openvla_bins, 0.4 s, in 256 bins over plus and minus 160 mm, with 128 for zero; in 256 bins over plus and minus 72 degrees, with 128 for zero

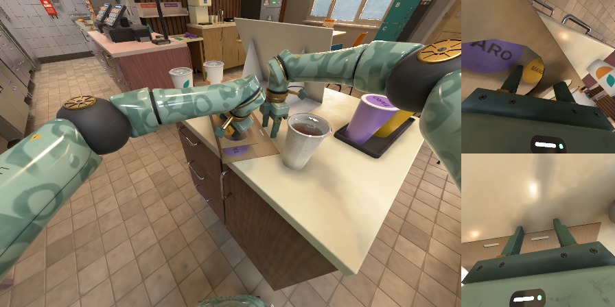R 146 -92 582, 1 70 71, 28 68 -67, 60. L -7 -97 558, -21 19 96, -65 -76 1, 59. Base. Camera 362, 0 -70 -71

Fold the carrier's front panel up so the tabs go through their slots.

129 127 127 135 127 129 139 128 128 128 128 128 128 137 128 128 128
